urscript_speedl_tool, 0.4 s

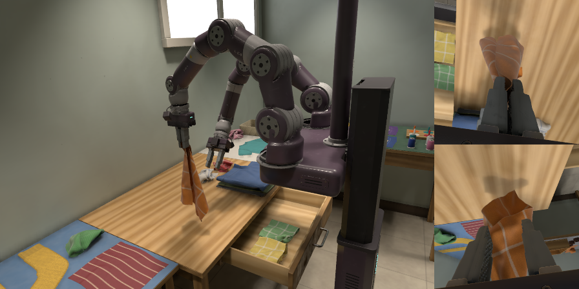R -52 489 1161, -31 76 -56, 87 0 -49, 37. L -148 338 1026, 0 100 1, -84 0 54, 8. Base. Camera 1485, -2 32 95, 100 7 0

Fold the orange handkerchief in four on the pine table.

speedl(in_tool([0.000, 0.000, 0.000, 0.00, 0.00, 0.00]), a=5) # right
rq_move(155) # right
speedl(in_tool([0.000, 0.000, 0.000, 0.00, 0.00, 0.00]), a=5) # left
rq_move(243) # left
set_base([0.000, 0.000, 0.000])
